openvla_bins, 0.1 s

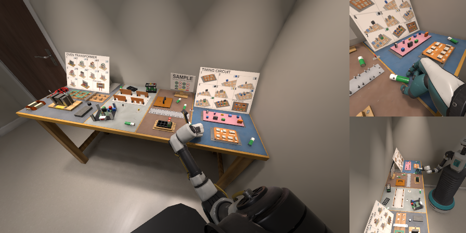R 112 75 751, -21 15 97, 96 -16 23, 19, tips 15 23 124, 15 70 125, 7 44 74, -10 40 66, -21 39 60. Base. Head -30 38. Camera 567, 4 -74 -67

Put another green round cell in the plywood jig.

128 128 128 128 128 128 33 128 130 128 128 126 128 128 128 128 128 128 128 128 128 128 128 128 128 128 128
